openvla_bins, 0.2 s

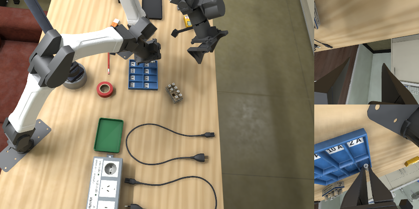R -42 -178 1090, 46 16 87, -4 -98 20, 9. L 183 -189 1035, 44 75 49, 66 -65 38, 75. Camera 942, 9 -43 -90

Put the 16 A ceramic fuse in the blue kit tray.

129 133 135 128 128 128 16 128 128 128 128 128 128 254
